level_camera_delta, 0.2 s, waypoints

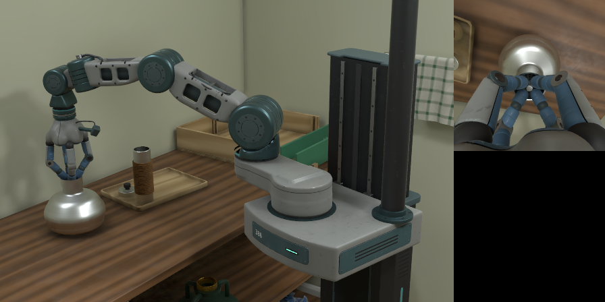R -440 653 1727, 0 100 0, -94 0 -33, 14, tips 0 -16 157, 17 0 157, 0 16 157, -17 0 157. Base. Camera 813, -1 33 95, 100 2 0

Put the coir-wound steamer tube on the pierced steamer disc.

R502477502500500500501t500500500i500500500m500500500r498500501 B500500500
